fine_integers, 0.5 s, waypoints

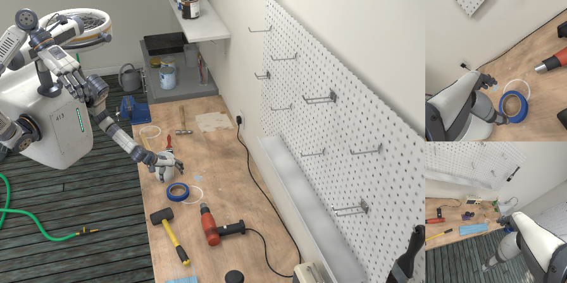R 293 -91 860, 0 0 -100, 100 0 0, 96, tips 15 -12 123, 21 106 124, 4 106 125, -13 107 122, -28 104 102. L 235 375 142, 9 15 -99, -53 -83 -17, 84, tips 15 2 125, 21 -95 127, 4 -98 125, -12 -97 122, -28 -98 105. Camera 1225 -799 1481, -43 67 -60, 85 52 -3
29268,-9126,85990,-22215,-22200,5,9600,1495,-1203,12307,2111,10565,12424,395,10633,12532,-1254,10668,12163,-2815,10436,10223,23526,37463,14186,-28594,8270,-626,8379,1530,246,12474,2089,-9472,12669,403,-9795,12527,-1245,-9731,12161,-2805,-9846,10539

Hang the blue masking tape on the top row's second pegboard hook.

29263,-9133,85993,-22223,-22196,9,9600,1492,-1200,12307,2112,10562,12425,393,10631,12533,-1256,10666,12164,-2816,10434,10224,22897,36551,5547,-30115,8759,85,6596,1520,-741,12411,2090,-8813,12507,405,-8658,12531,-1239,-8509,12158,-2707,-8680,10934
